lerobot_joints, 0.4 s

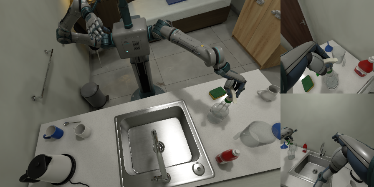R joints 152 58 93 112 82 83 -136, 392 -64 534, 33 51 -79, 90 8 43, 93, tips 15 -37 105, 21 130 99, 4 132 102, -13 132 100, -32 124 76. L joints 131 -3 -50 55 35 -53 79, 700 502 310, 50 -4 -86, -8 -100 0, 12, tips 16 -34 121, 19 -60 122, 4 -62 123, -13 -54 119, -28 -59 108. Torso joints 829. Camera 1036 147 961, -53 -12 -84, 5 98 -17
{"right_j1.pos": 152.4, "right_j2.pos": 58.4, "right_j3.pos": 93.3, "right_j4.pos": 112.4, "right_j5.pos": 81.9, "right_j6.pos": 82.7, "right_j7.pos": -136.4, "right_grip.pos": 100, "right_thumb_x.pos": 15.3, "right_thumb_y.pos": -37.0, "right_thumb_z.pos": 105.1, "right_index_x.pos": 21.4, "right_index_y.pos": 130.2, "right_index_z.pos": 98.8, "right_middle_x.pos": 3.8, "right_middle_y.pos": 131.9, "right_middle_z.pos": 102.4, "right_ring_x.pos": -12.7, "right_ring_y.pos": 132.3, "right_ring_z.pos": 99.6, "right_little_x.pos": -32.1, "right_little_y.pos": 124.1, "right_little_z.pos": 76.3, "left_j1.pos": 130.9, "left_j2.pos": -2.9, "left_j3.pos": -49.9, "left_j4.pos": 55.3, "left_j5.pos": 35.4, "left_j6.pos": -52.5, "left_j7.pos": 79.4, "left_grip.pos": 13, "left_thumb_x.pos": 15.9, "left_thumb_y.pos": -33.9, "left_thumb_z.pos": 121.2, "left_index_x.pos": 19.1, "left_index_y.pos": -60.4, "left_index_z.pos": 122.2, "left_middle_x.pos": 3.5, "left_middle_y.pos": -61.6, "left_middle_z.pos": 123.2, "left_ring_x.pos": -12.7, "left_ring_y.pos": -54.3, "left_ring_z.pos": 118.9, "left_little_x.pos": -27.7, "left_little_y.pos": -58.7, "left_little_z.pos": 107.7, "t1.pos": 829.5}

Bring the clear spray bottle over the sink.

{"right_j1.pos": 152.4, "right_j2.pos": 58.5, "right_j3.pos": 93.3, "right_j4.pos": 112.4, "right_j5.pos": 81.9, "right_j6.pos": 82.7, "right_j7.pos": -136.4, "right_grip.pos": 100, "right_thumb_x.pos": 14.9, "right_thumb_y.pos": -36.9, "right_thumb_z.pos": 104.6, "right_index_x.pos": 21.3, "right_index_y.pos": 130.8, "right_index_z.pos": 98.9, "right_middle_x.pos": 3.8, "right_middle_y.pos": 131.9, "right_middle_z.pos": 102.3, "right_ring_x.pos": -12.6, "right_ring_y.pos": 132.4, "right_ring_z.pos": 99.5, "right_little_x.pos": -31.9, "right_little_y.pos": 123.7, "right_little_z.pos": 76.8, "left_j1.pos": 131.8, "left_j2.pos": -1.6, "left_j3.pos": -50.1, "left_j4.pos": 51.5, "left_j5.pos": 35.4, "left_j6.pos": -56.7, "left_j7.pos": 80.9, "left_grip.pos": 1, "left_thumb_x.pos": 21.3, "left_thumb_y.pos": -75.3, "left_thumb_z.pos": 95.3, "left_index_x.pos": 19.4, "left_index_y.pos": -34.4, "left_index_z.pos": 111.3, "left_middle_x.pos": 4.6, "left_middle_y.pos": -45.1, "left_middle_z.pos": 115.7, "left_ring_x.pos": -12.0, "left_ring_y.pos": -52.0, "left_ring_z.pos": 117.9, "left_little_x.pos": -27.7, "left_little_y.pos": -57.7, "left_little_z.pos": 107.7, "t1.pos": 829.6}
